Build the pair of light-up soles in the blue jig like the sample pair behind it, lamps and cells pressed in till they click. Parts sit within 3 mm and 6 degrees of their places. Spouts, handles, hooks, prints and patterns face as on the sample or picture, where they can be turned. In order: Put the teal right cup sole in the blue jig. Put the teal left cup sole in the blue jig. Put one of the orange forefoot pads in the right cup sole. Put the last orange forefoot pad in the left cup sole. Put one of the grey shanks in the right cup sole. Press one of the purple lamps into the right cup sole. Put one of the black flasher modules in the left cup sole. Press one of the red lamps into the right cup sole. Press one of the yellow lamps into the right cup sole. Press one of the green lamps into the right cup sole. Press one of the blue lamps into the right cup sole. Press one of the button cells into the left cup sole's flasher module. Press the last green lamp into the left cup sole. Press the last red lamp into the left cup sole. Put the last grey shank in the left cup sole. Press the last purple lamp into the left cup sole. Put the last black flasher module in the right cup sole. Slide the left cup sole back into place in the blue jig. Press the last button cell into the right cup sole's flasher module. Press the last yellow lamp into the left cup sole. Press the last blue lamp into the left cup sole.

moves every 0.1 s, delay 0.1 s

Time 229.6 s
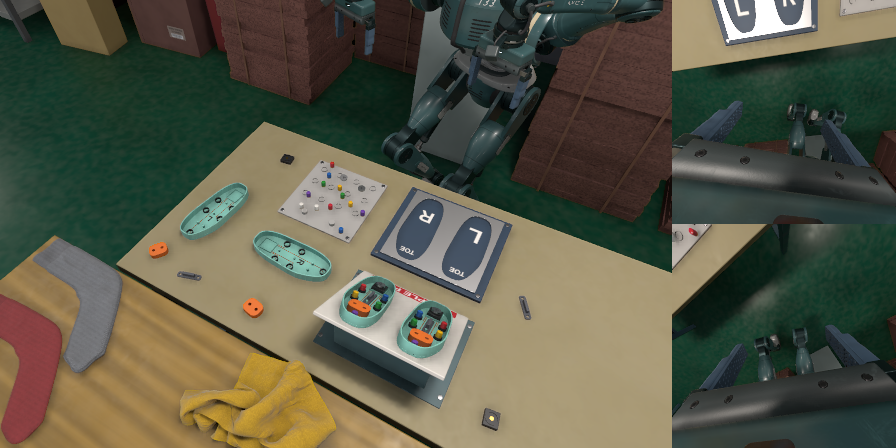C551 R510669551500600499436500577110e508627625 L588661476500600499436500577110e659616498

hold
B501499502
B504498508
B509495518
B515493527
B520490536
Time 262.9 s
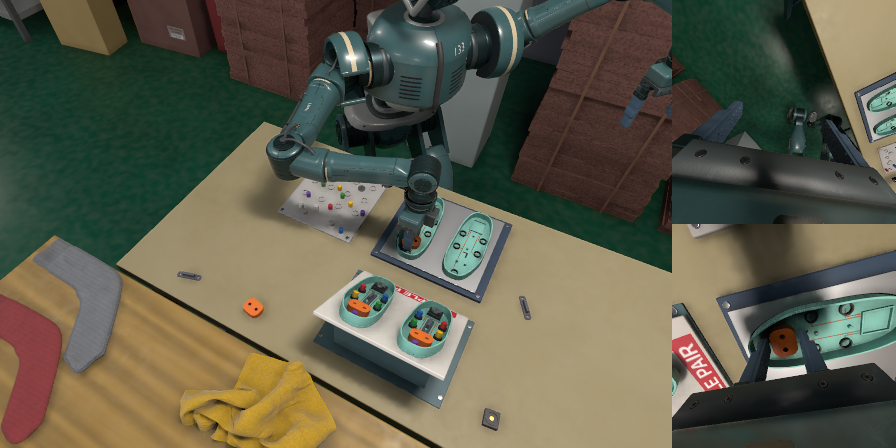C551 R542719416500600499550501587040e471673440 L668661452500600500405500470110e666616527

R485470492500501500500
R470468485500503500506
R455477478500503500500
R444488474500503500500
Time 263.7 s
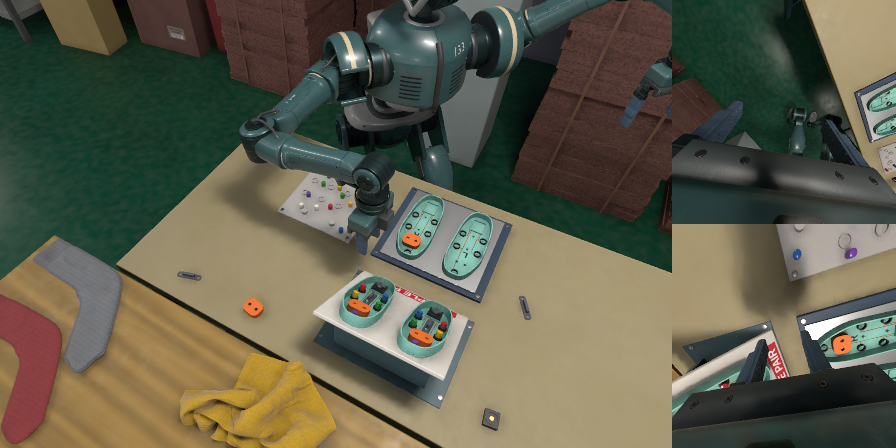C551 R512705402500600500555500583046e455668448 L668661453500600500405500470110e666616527

R440500471500503501500
R440500471500503501500
R440500471499504501500
R440500471499504500500
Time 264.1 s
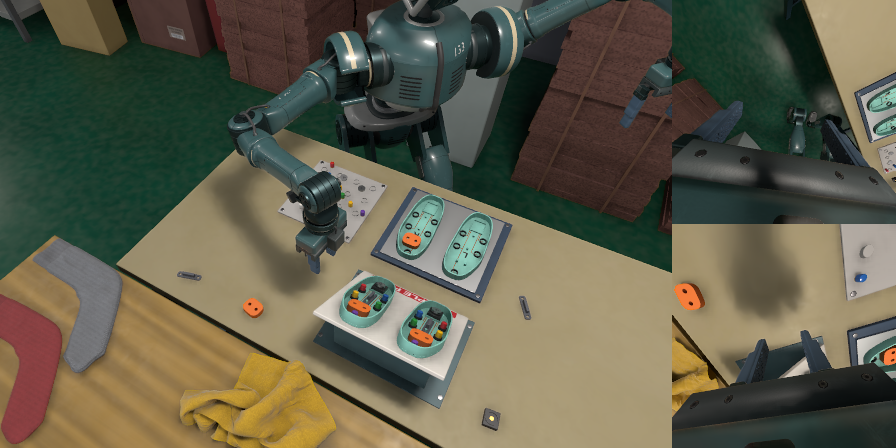C551 R487705390500600500559500581046e450667453 L668661453500600500405500470110e666616527

R440501471500503500500
R444504473500503501500
R452510477
R464514482499502501500
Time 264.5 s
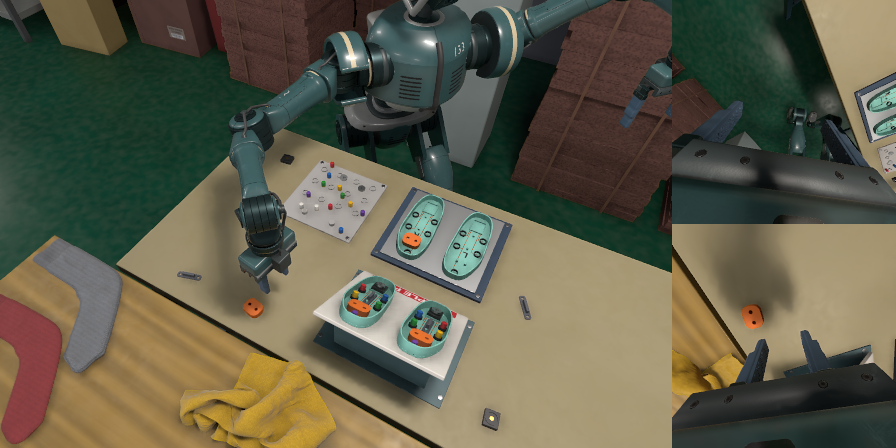C551 R462706379501600501563499578046e451666451 L668661453500600500405500470110e666616527

R479516489
R492515495
R499510498
R501505499
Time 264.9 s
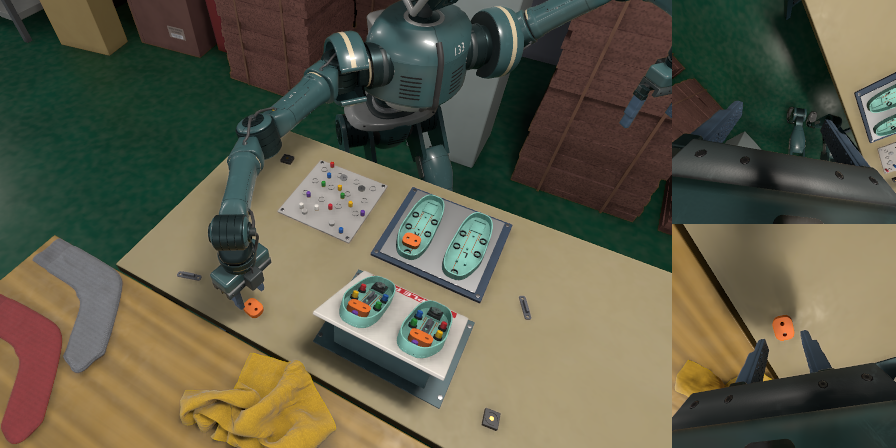C551 R452712374500600500564500577046e455667448 L668661452500600500405500470110e666616527

hold
hold
hold
R500507500500501500500
R500515500
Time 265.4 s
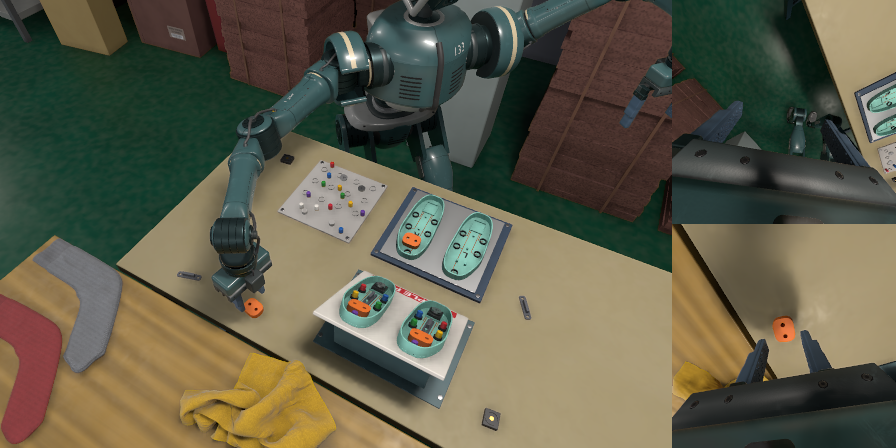C551 R452713374500600500564500577046e455667448 L668661453500600500405500470110e666616527

R500520501
R500519500
R500515500
R500510500
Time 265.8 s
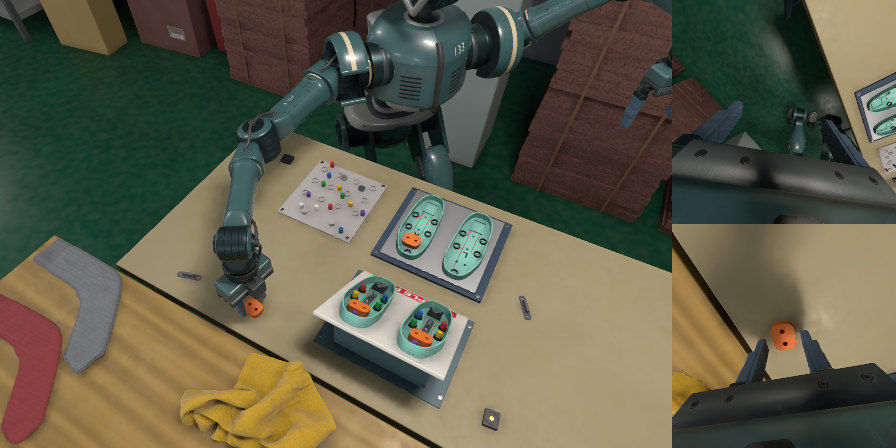C551 R452720374500600500565500576046e455670449 L668661453500600500405500470110e666616527

R500505500
hold
R500500500
R500500500500500500477
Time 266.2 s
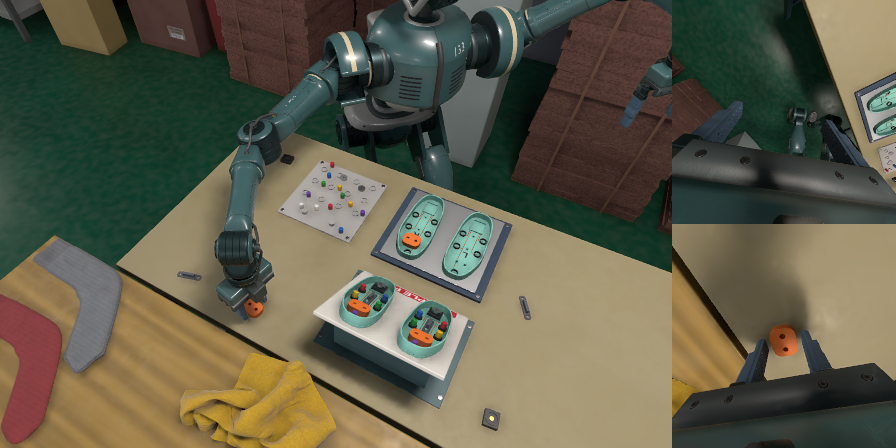C551 R452723374500600500565500576046e455671449 L668661453500600500405500470110e666616527

hold
hold
hold
hold
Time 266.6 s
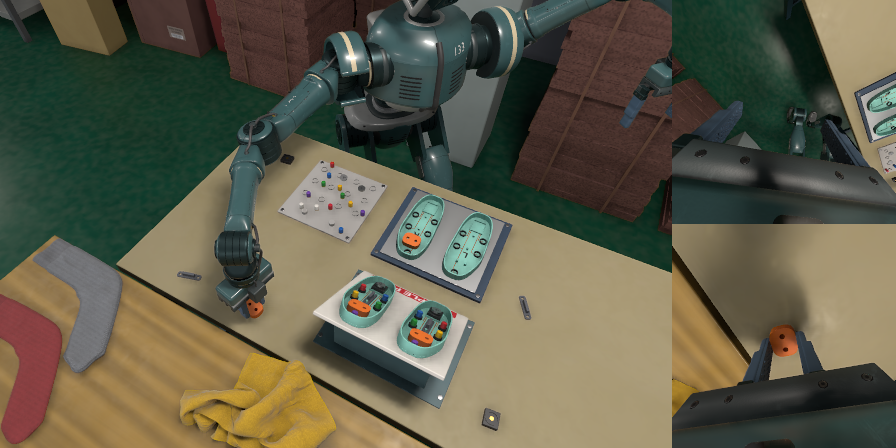C551 R452723374500600500565500576033e455671449 L668661453500600500405500470110e666616527

hold
R501492500
R502482501
R507468504500499500500
R516459509
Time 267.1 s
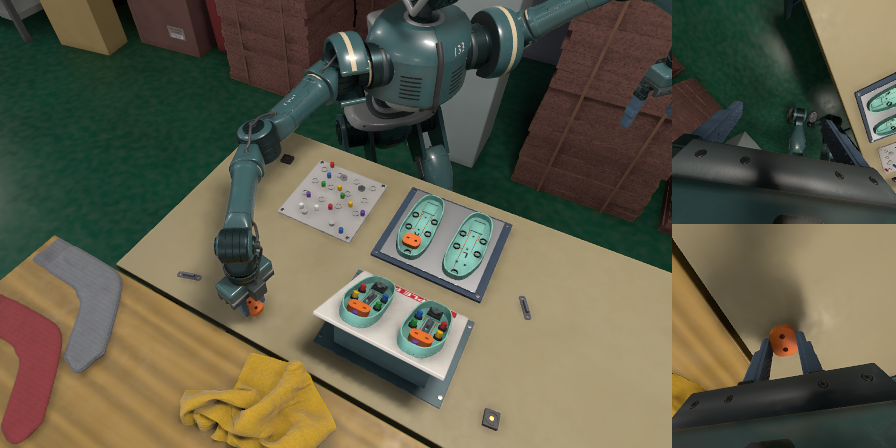C551 R452719374500600500565500576033e455670449 L668661452500600500405500470110e666616527

R533463518500498500500e485488510
R548475527501497500500e484494513
R556488533501497500500e486500512
R558496533501497499500e491502508
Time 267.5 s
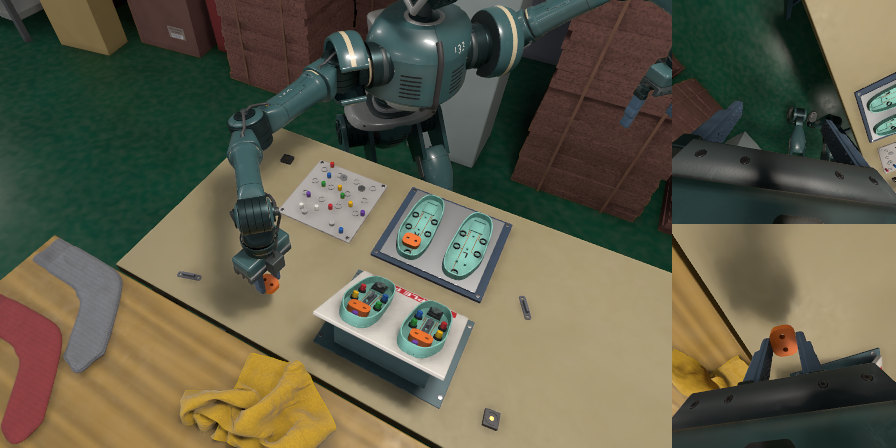C551 R464705381499600499562501578033e449666453 L668661453500600500405500470110e666616527

R559500533
R561501531501498499500
R563501527501497499500
R565501523501497499500
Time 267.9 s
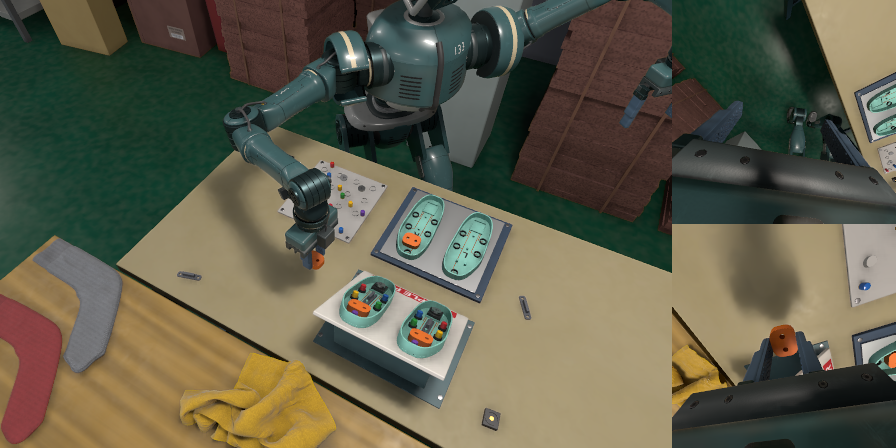C551 R488704394499600499560501580033e448667454 L668661453500600500405500470110e666616527

R566501517501497499500
R567501512500497500500
R567501507500497500500
R567501503500497500500
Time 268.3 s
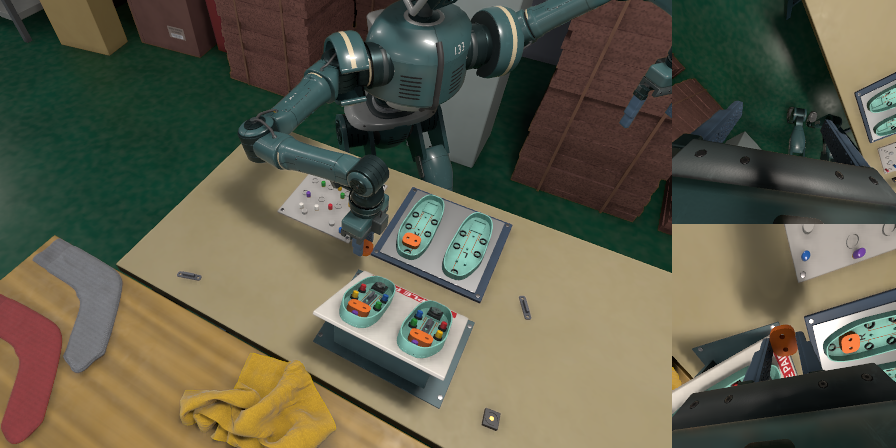C551 R515704401500600500556500583033e458668446 L668661453500600500405500470110e666616527

R566500500500497499500e550496478
R566500498e553494481
R566502497499498500500
R565506497500497500500
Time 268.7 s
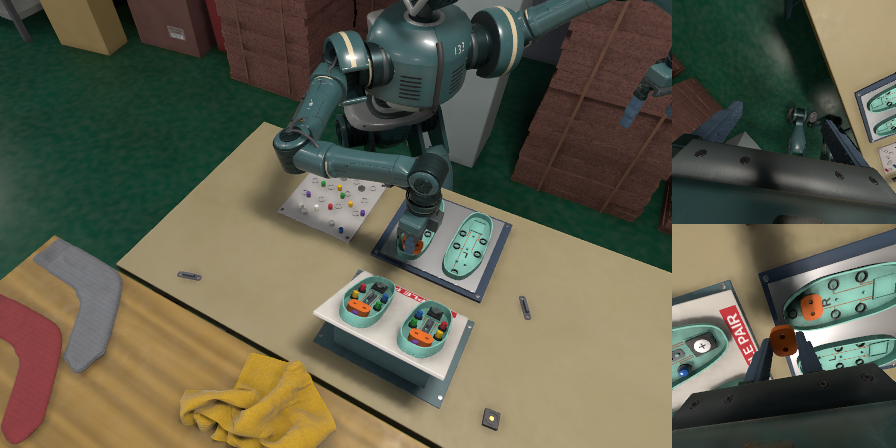C551 R543704402500600500553500585033e479666437 L668661452500600500405500470110e666616527

R556512498500497499500
R543518498499498499500
R525520499
R510518499499499500500
